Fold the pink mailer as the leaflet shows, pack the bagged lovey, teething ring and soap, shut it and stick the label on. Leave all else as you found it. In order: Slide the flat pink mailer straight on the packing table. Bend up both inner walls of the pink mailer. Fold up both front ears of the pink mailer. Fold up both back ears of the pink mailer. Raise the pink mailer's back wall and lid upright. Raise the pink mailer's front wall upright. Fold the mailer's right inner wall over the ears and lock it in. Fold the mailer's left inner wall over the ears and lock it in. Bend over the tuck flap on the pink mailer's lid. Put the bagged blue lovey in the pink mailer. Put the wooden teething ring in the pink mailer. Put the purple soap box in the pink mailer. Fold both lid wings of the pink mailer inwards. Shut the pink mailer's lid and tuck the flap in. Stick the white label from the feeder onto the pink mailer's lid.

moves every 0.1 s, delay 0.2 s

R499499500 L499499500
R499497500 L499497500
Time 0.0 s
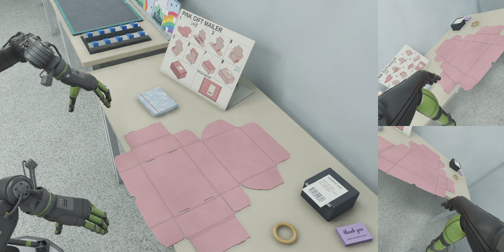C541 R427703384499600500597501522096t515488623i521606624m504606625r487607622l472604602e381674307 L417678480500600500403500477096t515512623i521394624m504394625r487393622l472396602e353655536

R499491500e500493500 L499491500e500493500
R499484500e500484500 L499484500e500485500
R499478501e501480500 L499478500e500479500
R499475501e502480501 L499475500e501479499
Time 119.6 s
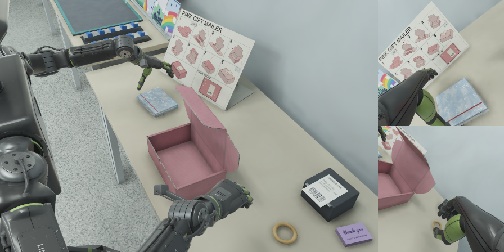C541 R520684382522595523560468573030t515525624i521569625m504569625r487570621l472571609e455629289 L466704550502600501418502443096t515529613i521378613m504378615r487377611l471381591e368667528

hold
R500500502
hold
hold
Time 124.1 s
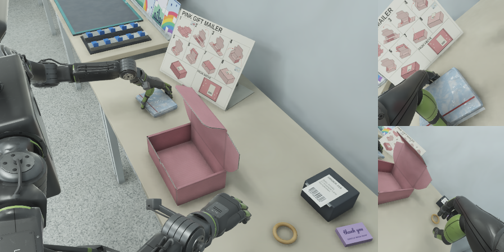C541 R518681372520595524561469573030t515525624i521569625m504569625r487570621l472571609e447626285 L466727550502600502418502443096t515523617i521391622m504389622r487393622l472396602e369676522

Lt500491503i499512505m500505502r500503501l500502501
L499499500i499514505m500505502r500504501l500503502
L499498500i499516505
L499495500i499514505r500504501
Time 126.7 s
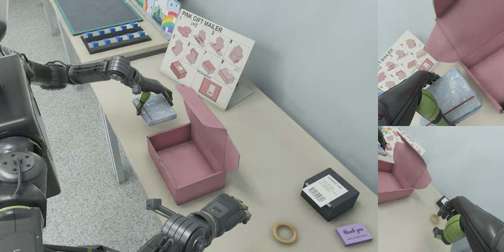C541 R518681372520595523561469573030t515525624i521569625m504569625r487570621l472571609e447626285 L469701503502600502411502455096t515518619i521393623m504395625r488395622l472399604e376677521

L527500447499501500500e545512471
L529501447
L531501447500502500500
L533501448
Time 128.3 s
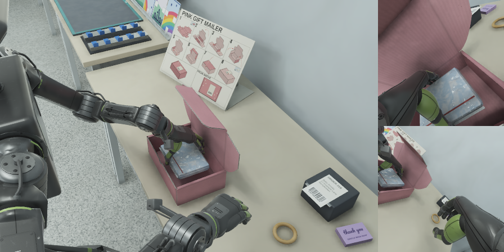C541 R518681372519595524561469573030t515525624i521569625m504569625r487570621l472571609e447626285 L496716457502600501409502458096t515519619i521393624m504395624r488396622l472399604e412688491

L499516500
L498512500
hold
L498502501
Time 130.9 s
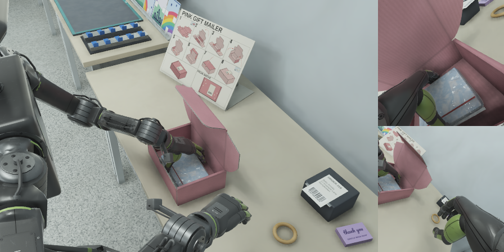C541 R518681372519595524561469573030t515525624i521569625m504569625r487570621l472571609e447626285 L496726457504600501409504458096t513525616i522387620m504389623r488390620l472395602e407692489

L499494500499500501500t501496502i500499499m500494496
L499485501r500495497l500495496
L499472501l500496497
L499449501
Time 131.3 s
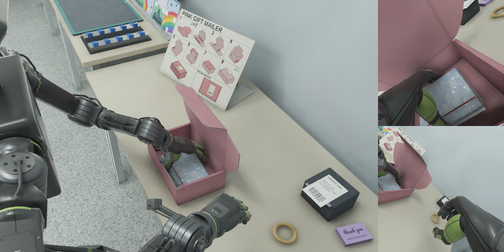C541 R518681372519595524561469573030t515525624i521569625m504569625r487570621l472571609e447626285 L496725457503600501409503458096t515523617i522385619m504384620r488386617l472391599e408692489

L499437501
L499458501
L499486500
Le503497502
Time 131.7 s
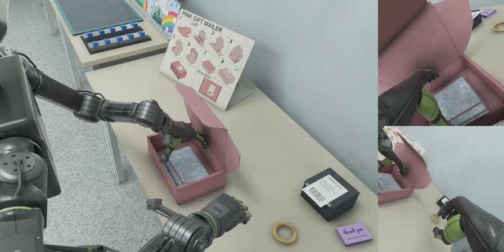C541 R518681372519595524561469573030t515525624i521569625m504569625r487570621l472571609e447626285 L495706457503600500409503458096t515521618i522385618m504384620r488384616l472387596e414687490

hold
Lt500501500
hold
hold
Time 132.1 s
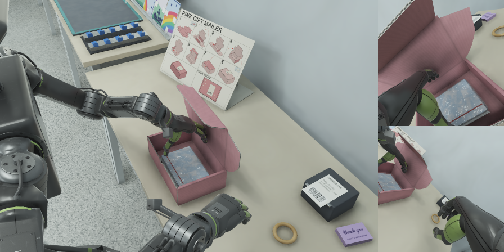C541 R518681372519595524561469573030t515525624i521569625m504569625r487570621l472571609e447626285 L495703457503600501409503458096t515521618i522385618m504384619r488384616l472387596e415686491

Rt500498501i500503501m500499500
Rt500490502i499512502m500490494r500494497l501499500
Rt500478502i497525502m501476475r501481485l504485495
Rt500470499i495529498m502478461r502471465l506472480
Rt500474497i496522496m501489465r502480457l506471459
Rm501497479r501492466l502484462
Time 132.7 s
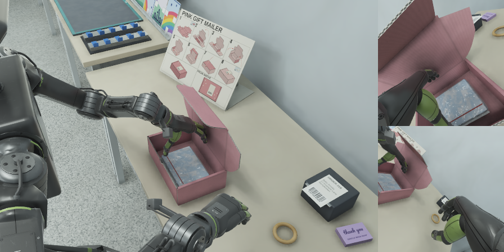C541 R518681372520595524561469573041t515514626i519584628m504555615r488560616l474566608e446626285 L495703457503600501409503458096t515522618i522385618m504384619r488384616l472387596e415686491

Rr501500482l500497475
Rm500499494l500501491
R499499501t500502500i500499500m500500496r500500497l501501496 Lt500499500m500501501r500501501l500501501
R512503507498501501500t500515501i499489501 L487496511499502500500t500488506i500510506m500512506r500512505l500511507
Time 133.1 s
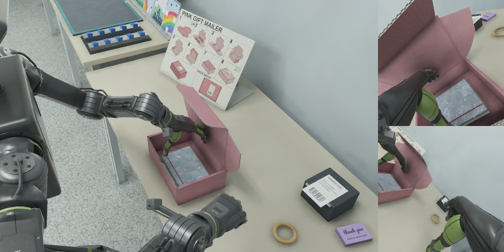C541 R518681372520595524561469573071t515488623i515605624m506543578r490540569l478538564e446626285 L495703457503600501409503458096t515522618i522385618m504384619r488384616l472387596e415686491

R533510515495503504500t500516499i499487501r500500499 L469493528496506501500r500512505
R547514522492504507500t500514495i500486495 L459491540495508501500t500489505i499512506m500512504r500511504l500509506
R551515524492504507500t500512488i500487487 L459489544495508499500t500488502i499512502m500510501r500510501l500506504
R552515523492504506500t501511485i501487484 L462488544495508499500t500490501m500512500r500513500
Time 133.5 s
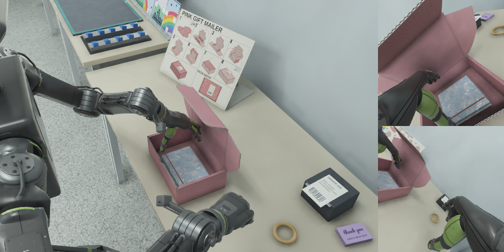C541 R524683374517596520564474572053t515501624i515595625m506543575r490540566l479539560e455629289 L489701462502600498408501462096t515514622i522392623m504393624r488393620l472396602e409687497

R553514522492505506500t501511488i501490488e547509547 L464487545495508499500t500488500i500511500m500512500r500512500l500508504
R550515521492505506500t501512494i501490495 L468486547495508496500t499489500i500512500m500512500r500512500l500510504
R546515520493504506500t501509498i501491499 L471485548495507493500t500489500i500512500m500512500r500512500l500510503
R532527514495503504500t501503499i501495500 L471484549496506491500t500489500i500511500m500512500r500512500l501510501
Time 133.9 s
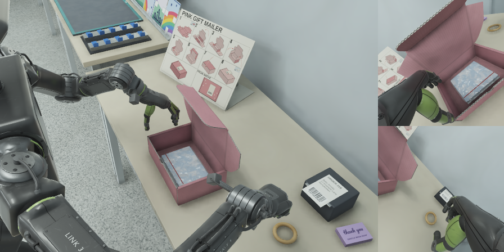C541 R547691384506600507570490571029t516516609i516577609m506543575r490540566l479539560e477635307 L473697482503599490404500473079t515500625i521406625m504408625r488408621l472403606e387683514

R514544506i500497500 L472484549498506489500t500490500i500512500m500512500r500512500l500513500
R502540499t500499500 L472483547502506489500t500490500i500512500m500511500r500510500l500512500
R499518497t500502500i500499500 L473482543506506490500t500490500i500505500m500505500r500505500l500505500
Ri501497499r500500499 L476481540509506491500t500499500m500501500r500503500l500505500e459465502
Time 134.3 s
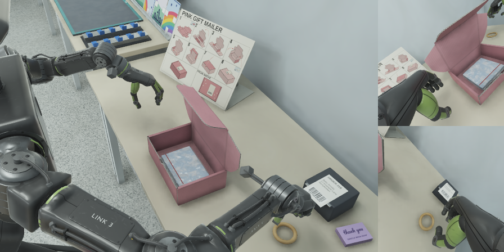C541 R561705390499600500573501568017t517524606i517569608m506543574r490540566l479539560e488641324 L461690503515597483402512483049t515486625i521422626m504423625r488424622l473419609e359670525

R499500499t500502500i500499500r500500499 L477482540512507492500t500493498i500506499m500504499e468488492
Rt500503499i500497499m500501499l500500499 L478485536513506493500t500497500i500503500m500502500
Rt500501500i499501500m500501500r500500501l500501500 L486491522508503496500t501489498i500505499m500503499
Rl500500501 Lt500502500i500499500m500499500
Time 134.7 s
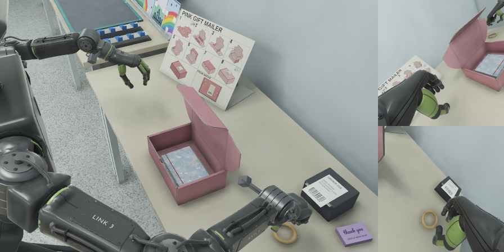C541 R561710390500600500573500568015t517525606i518566607m506543574r490540566l479539560e488643325 L451682522528596494404528495035t515478624i521429625m504429625r488430622l472427609e340657525

Rl500500501 L499499500501500500500t500502500m500500501
Lm500499501
Lt500501501
Rr500500499
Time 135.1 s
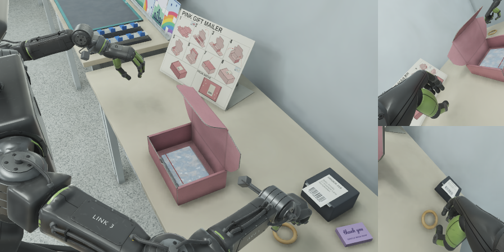C541 R561710390500600500573500568014t517527606i517567607m506544574r490540567l479539560e488643325 L448680528532595499405532500029t515475624i521431625m504431625r488430622l472428609e336658523

R499498500
R500498500 L499499499
L499500498
R500498500
L499499499
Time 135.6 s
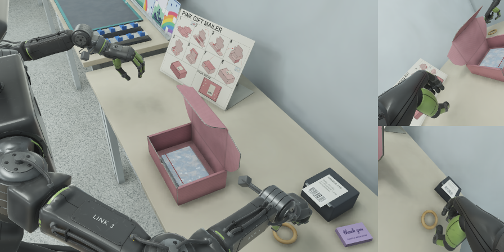C541 R561710390500600500573500568014t517527606i517568607m506544574r490540566l479539560e488643325 L448680528531595500405531500031t515476625i521431625m504430626r488430622l472428609e336659523

hold
hold
R499513498
R498533497
R497542497
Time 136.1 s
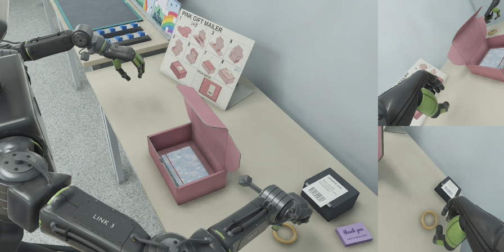C541 R561710390501600500573500568014t517527606i517568607m506544574r490540566l479539560e488643325 L448680528531595500405531500031t515476625i521431625m504430626r488430622l472428609e336659523

R499538499e501515512
R499530499500500500500
R499524500
R499515499
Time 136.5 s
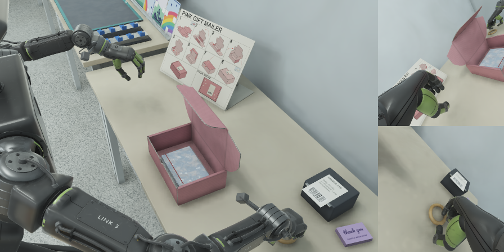C541 R561727389500600500573500568014t517527606i517568607m506544574r490540566l479539560e488650329 L448680528531595500405531500031t515476625i521431625m504430626r488430622l472428609e336659523

R499505499
hold
R499499500
hold
hold
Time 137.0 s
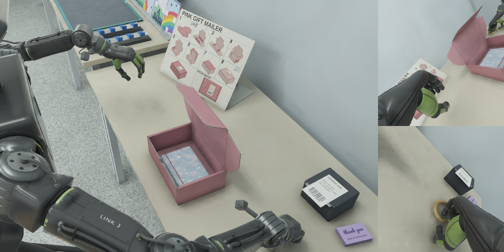C541 R561733389500600500573500568014t517527606i517568607m506544574r490540566l479539560e488653331 L448680528531595500405531500031t515476625i521431625m504430626r488430622l472428609e336659523

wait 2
R499500499
R499501499
hold
R500500500
R500500500
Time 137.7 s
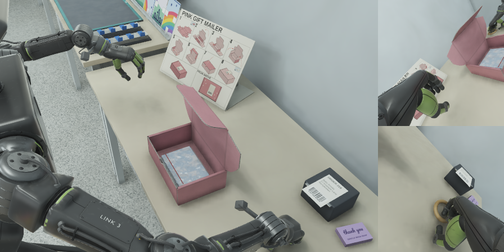C541 R561733389500600500573500568014t517527606i517568607m506544574r490540566l479539560e488654331 L448680528531595500405531500031t515476625i521431625m504430626r488430622l472428609e336659523

R499500500
hold
hold
hold
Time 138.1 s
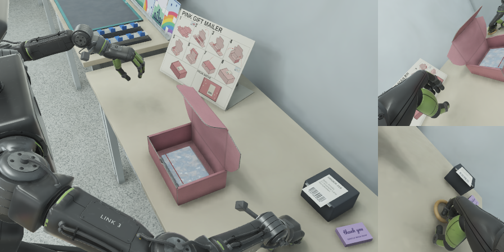C541 R561734389500600500573500568014t517527606i517568607m506544574r490540566l479539560e488654332 L448680528531595500405531500031t515476625i521431625m504430626r488430622l472428609e336659523

hold
R499500499
hold
R499500500
R499500500
R499501499
Ri500500501
